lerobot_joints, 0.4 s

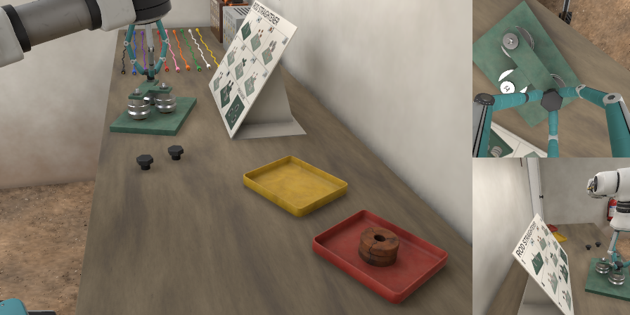R joints 108 7 -90 64 -82 96 168, 602 100 110, 0 0 -100, 35 93 0, 27, tips 0 -20 198, 20 8 199, -14 12 199. Torso joints 254. Base. Camera 72 -1002 465, 53 71 -46, 80 -60 0
{"j1.pos": 107.8, "j2.pos": 6.6, "j3.pos": -89.7, "j4.pos": 63.8, "j5.pos": -81.6, "j6.pos": 96.0, "j7.pos": 168.4, "grip.pos": 15, "thumb_x.pos": 0.0, "thumb_y.pos": -19.8, "thumb_z.pos": 198.3, "index_x.pos": 19.6, "index_y.pos": 7.6, "index_z.pos": 198.9, "middle_x.pos": -14.4, "middle_y.pos": 12.2, "middle_z.pos": 198.7, "t1.pos": 253.6, "forward.pos": 0.0, "left.pos": 0.0, "turn_left.pos": 0.0}

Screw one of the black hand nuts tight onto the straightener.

{"j1.pos": 108.3, "j2.pos": 6.5, "j3.pos": -88.8, "j4.pos": 63.3, "j5.pos": -81.3, "j6.pos": 97.0, "j7.pos": 157.6, "grip.pos": 21, "thumb_x.pos": 0.0, "thumb_y.pos": -27.1, "thumb_z.pos": 198.4, "index_x.pos": 24.5, "index_y.pos": 11.3, "index_z.pos": 198.9, "middle_x.pos": -22.0, "middle_y.pos": 15.3, "middle_z.pos": 198.9, "t1.pos": 253.6, "forward.pos": 0.1, "left.pos": 0.1, "turn_left.pos": 0.0}
